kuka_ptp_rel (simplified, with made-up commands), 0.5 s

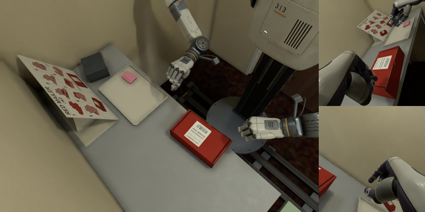R joints 39 72 -100 134 -65 -68 117, 424 -215 967, 75 15 -64, 63 12 77, 4, tips 15 33 124, 15 61 125, 7 44 74, -10 40 66, -21 39 60. L joints -14 22 -5 140 -131 65 155, 380 103 966, 26 -31 -91, -59 70 -41, 0, tips 21 -44 80, 17 -47 124, 6 -43 74, -10 -40 66, -23 -39 60. Torso joints 764. Base. Camera 760 143 1725, -27 -39 -88, -74 67 -8

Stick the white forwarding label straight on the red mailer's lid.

R: GRIP(4.1)
L: PTP_REL {A1 -6.33, A2 1.88, A3 10.00, A4 2.13, A5 5.36, A6 -2.45, A7 -0.82}
